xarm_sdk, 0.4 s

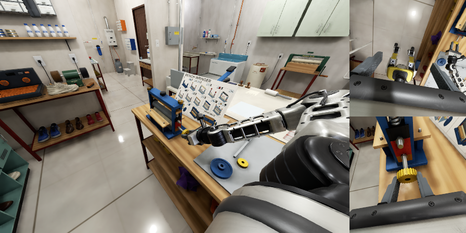R 421 -403 66, 82 -8 -57, -6 -100 6, 39. L 403 15 531, 0 0 -100, 0 -100 0, 110. Base. Head -40 34. Camera 108 -57 497, 63 -53 -56, -64 -77 0
right.set_servo_cartesian([420.6, -403.4, 66.1, 173.9, -54.9, 1.5])
right.set_gripper_position(299)
left.set_servo_cartesian([403.4, 15.5, 531.3, 179.9, -0.1, 0.0])
left.set_gripper_position(850)
base.move(0.0, 0.0, 0.0)
head.move(-40.0, 34.4)

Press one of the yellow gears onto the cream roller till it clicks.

right.set_servo_cartesian([426.2, -403.6, 66.0, 173.9, -54.9, 1.5])
right.set_gripper_position(223)
base.move(0.1, 0.0, 0.0)
